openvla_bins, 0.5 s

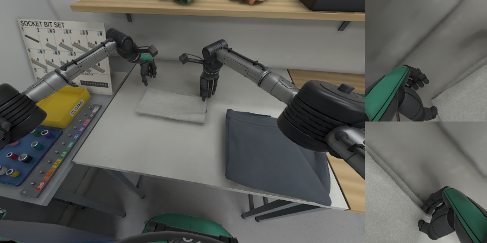R 93 -109 655, -1 86 51, 7 -51 86, 20, tips 15 30 123, 21 64 125, 4 66 125, -13 63 122, -28 65 109. L -150 -193 667, 0 67 75, -31 71 -63, 54, tips 15 -13 124, 21 -81 125, 4 -81 125, -13 -82 122, -28 -84 109. Base. Head 10 45. Camera 1286, -2 -61 -79

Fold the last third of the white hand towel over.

128 129 130 131 128 127 0 129 145 123 127 118 125 128 122 126 128 124 128 128 122 128 128 128 128 128 128 128 144 128 128 128 128 128 128 128 128 128 128 128 128 128 128 128 128 128 128 128 128
